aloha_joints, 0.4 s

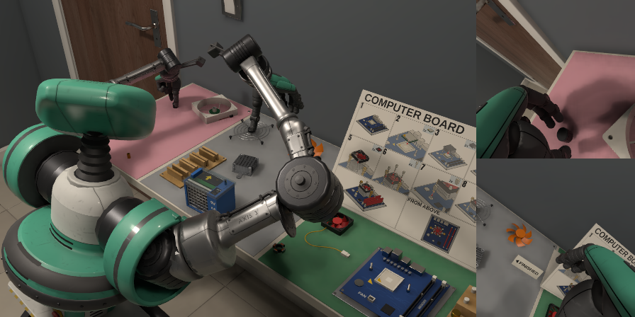R joints 141 42 -86 106 -89 93 -117, 501 -103 279, -1 0 -100, 100 0 -1, 96, tips 15 -12 123, 21 106 124, 4 106 125, -13 107 122, -28 104 102. L joints 96 52 -73 62 46 -83 69, 676 497 31, 0 0 -100, -50 -87 0, 32, tips 15 -23 124, 24 -70 125, 6 -70 125, -10 -40 66, -21 -39 60. Torso joints 150. Base. Camera -281 -799 901, 57 59 -58, 70 -71 -3
[1.678, 0.906, -1.279, 1.079, 0.803, -1.441, 1.205, 0.33, 0.015, -0.023, 0.124, 0.024, -0.070, 0.125, 0.006, -0.070, 0.125, -0.010, -0.040, 0.066, -0.021, -0.039, 0.060, 2.457, 0.742, -1.507, 1.844, -1.559, 1.630, -2.041, 1.00, 0.015, -0.012, 0.123, 0.021, 0.106, 0.124, 0.004, 0.106, 0.125, -0.013, 0.107, 0.122, -0.028, 0.104, 0.102, 0.150, 0.000, 0.000, 0.000]

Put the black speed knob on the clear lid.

[1.655, 0.907, -1.278, 1.077, 0.798, -1.419, 1.216, 0.22, 0.015, -0.028, 0.124, 0.023, -0.065, 0.125, 0.006, -0.064, 0.125, -0.010, -0.040, 0.066, -0.021, -0.039, 0.060, 2.458, 0.742, -1.507, 1.844, -1.559, 1.630, -2.041, 1.00, 0.015, -0.012, 0.123, 0.021, 0.106, 0.124, 0.004, 0.106, 0.125, -0.013, 0.107, 0.122, -0.028, 0.104, 0.102, 0.150, 0.000, 0.000, 0.000]
